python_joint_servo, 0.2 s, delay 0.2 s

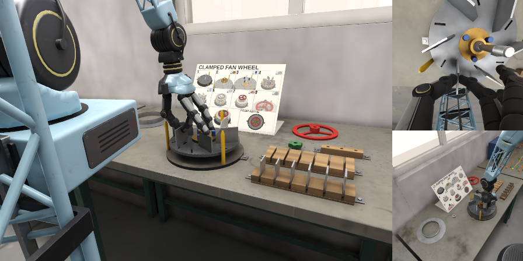R joints -11 29 -19 134 17 20 77, 504 -65 119, -2 -6 -100, -16 -98 6, 0, tips 0 -11 175, 30 94 176, 0 9 177, -30 108 170. Torso joints 609. Base. Camera -235 -378 400, 88 31 -35, 31 -95 -6
arm.servo_j([-0.192, 0.508, -0.336, 2.346, 0.294, 0.342, 1.349])
arm.gripper.move(0.000)
arm.move_thumb(0.000, -0.011, 0.175)
arm.move_index(0.030, 0.094, 0.176)
arm.move_middle(0.000, 0.009, 0.177)
arm.move_ring(-0.030, 0.108, 0.170)
torso.move(0.609)
base.move(0.000, 0.000, 0.000)

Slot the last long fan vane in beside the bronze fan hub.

arm.servo_j([-0.192, 0.519, -0.332, 2.351, 0.303, 0.320, 1.354])
arm.move_thumb(0.000, 0.006, 0.166)
arm.move_middle(0.000, -0.020, 0.161)
